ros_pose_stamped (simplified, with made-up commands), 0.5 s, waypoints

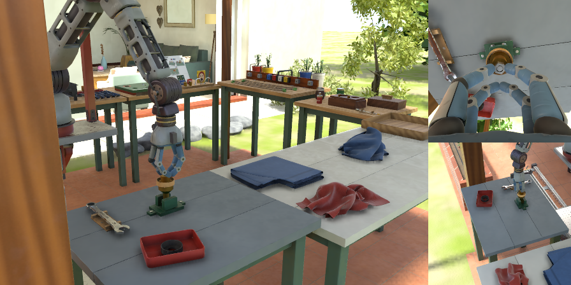R 689 174 136, 0 0 -100, 11 99 0, 15, tips 18 -15 146, 18 16 146, -18 6 143, -18 -6 143. Camera 1692 -491 590, -73 62 -29, 65 76 0
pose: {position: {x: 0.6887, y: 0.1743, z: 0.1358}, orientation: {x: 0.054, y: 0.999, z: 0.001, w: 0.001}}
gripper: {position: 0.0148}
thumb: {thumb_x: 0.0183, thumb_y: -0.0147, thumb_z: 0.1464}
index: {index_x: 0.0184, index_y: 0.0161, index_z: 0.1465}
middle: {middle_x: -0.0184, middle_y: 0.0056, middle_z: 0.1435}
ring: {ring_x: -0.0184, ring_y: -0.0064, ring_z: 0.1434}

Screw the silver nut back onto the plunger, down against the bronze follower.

pose: {position: {x: 0.6748, y: 0.1592, z: 0.1357}, orientation: {x: 0.608, y: 0.794, z: 0.001, w: 0.001}}
gripper: {position: 0.0005}
thumb: {thumb_x: 0.0182, thumb_y: -0.0025, thumb_z: 0.1416}
index: {index_x: 0.0184, index_y: -0.0016, index_z: 0.1396}
middle: {middle_x: -0.0184, middle_y: -0.0026, middle_z: 0.1397}
ring: {ring_x: -0.0184, ring_y: 0.0015, ring_z: 0.1396}
